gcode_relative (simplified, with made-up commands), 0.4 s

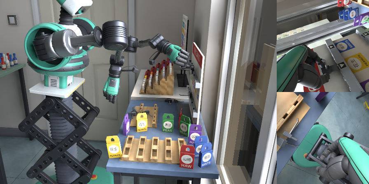R 255 49 86, -13 53 -84, -11 -85 -52, 8, tips 14 30 125, 15 63 126, 6 44 74, -10 40 66, -22 39 60. L 641 -29 301, 91 0 -42, 0 100 1, 6, tips 15 -32 124, 15 -62 125, 7 -45 62, -10 -43 56, -22 -42 51. Base. Camera 528 -1213 583, -11 94 -33, 99 11 0

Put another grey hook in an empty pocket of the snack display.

T1 G91 G1 X49.0 Y-20.1 Z-25.4 A-12.5 B-6.5 C6.2 S7.9
T2 G91 G1 X0.0 Y0.0 Z0.0 A0.0 B0.0 C0.0 S0.0
